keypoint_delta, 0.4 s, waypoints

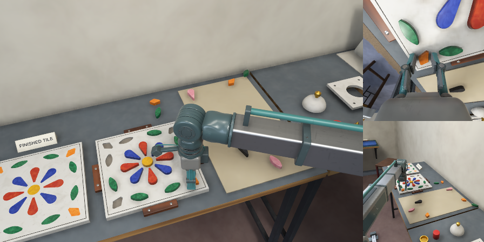R 1 747 519, 0 100 -1, 4 1 100, 36. Base. Camera 780, -3 70 71, 100 4 0

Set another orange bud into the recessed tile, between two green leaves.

R517477508501501502499500502
